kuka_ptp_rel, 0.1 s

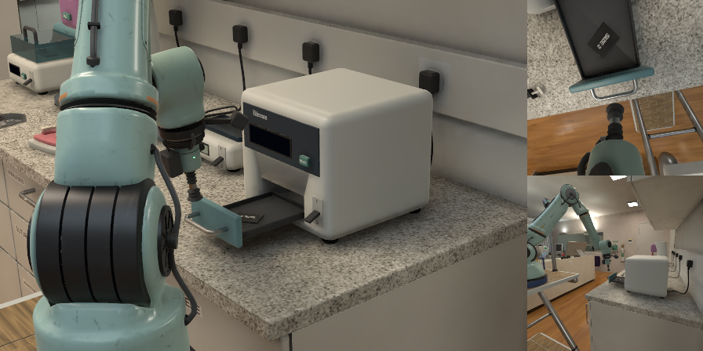R joints -49 31 11 122 -27 26 82, 591 310 99, 13 0 -99, 0 -100 0, 40. Camera -66 -772 615, 55 75 -36, 80 -60 -3

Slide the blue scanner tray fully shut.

PTP_REL {A1 -3.05, A2 1.20, A3 -2.66, A4 1.59, A5 -3.03, A6 -2.92, A7 4.12}
